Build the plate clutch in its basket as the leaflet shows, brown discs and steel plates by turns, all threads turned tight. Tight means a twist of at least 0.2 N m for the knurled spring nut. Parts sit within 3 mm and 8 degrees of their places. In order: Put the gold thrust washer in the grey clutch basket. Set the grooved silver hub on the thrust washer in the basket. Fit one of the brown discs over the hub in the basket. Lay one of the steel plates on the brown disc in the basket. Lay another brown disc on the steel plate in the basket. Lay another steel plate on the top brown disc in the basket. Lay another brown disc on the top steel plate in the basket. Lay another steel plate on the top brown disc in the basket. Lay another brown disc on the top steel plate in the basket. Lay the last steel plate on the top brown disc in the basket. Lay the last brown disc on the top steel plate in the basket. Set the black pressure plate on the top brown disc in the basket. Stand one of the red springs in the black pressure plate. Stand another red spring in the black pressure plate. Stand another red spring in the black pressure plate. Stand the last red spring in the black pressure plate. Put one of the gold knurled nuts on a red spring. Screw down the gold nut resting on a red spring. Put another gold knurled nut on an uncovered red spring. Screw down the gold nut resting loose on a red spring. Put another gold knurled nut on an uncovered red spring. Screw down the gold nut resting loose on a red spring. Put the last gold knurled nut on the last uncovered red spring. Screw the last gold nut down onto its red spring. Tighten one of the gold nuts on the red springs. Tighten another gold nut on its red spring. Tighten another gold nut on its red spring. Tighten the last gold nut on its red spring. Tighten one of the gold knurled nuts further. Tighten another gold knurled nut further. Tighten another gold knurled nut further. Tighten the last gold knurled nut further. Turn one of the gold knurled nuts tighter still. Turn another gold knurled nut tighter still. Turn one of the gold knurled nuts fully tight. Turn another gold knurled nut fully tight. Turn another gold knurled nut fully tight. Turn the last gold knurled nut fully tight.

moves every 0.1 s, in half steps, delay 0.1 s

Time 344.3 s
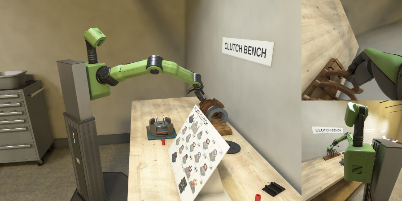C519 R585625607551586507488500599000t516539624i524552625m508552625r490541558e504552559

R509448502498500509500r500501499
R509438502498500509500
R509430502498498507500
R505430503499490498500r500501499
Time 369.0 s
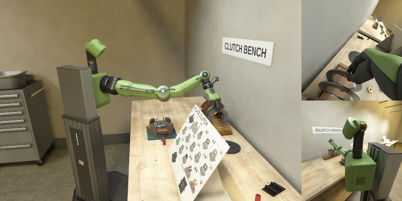C519 R599629571519598502512500401000t515541624i524554625m506554625r490540564e516605588

Rr500500497
Rt504530485
R498498502r500500497
R498498502500502500500
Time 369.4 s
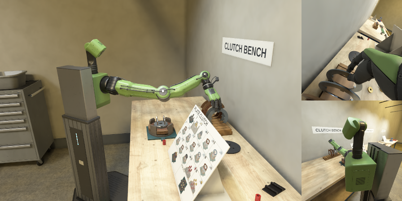C519 R599629571519598502512500401000t515541624i525553625m501553625r490540561e516605588

Ri495486494m504485492r500501497
hold
hold
R498482500500500498500t503530485i496485493m501485492r500501499
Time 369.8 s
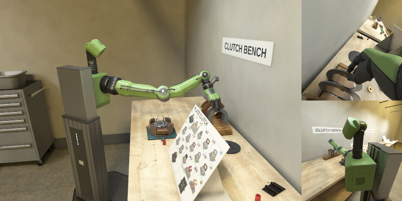C519 R599629571519598502512500401000t515541624i524554625m504554625r490541557e516605588

R498466498500498496500
R496452498502498494500
R494442500502500492500r500502499
R492430500501500488500
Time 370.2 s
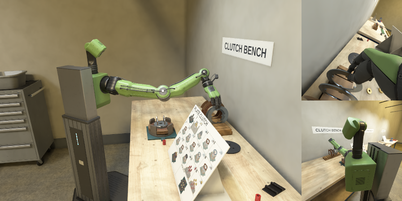C519 R599623571521598503513500401000t514542624i523554625m503553625r490542556e516603587

R488422499501500486500
R484412497501498484500
R482402497499496482500
R480394497497490480500
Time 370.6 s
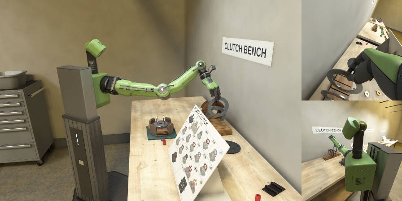C519 R597608571531595504513500401000t514541624i523554625m503553625r490544556e516600584

R478390499493484480500
R476388499487480479500
R478388501481476477500t502530485
R478388507473470477500
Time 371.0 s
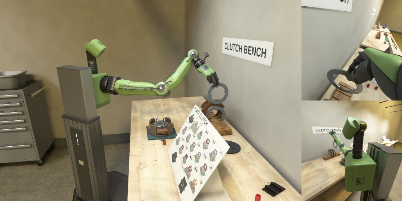C519 R593585570544590503523492403000t514541624i523554625m503553625r490544556e514595579

R478388511467468475500
R481390517463466476500
R481392523459466474500
R481392531453466474500
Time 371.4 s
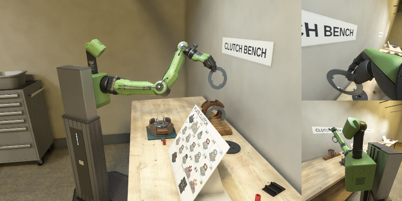C519 R590562572559581496540466415000t514542624i523554625m503553625r490544556e513592575

R482394537449468472500
R480398541447470470500
R478404547447472468500
R478408553446476466500t501529485i497483492m502485491
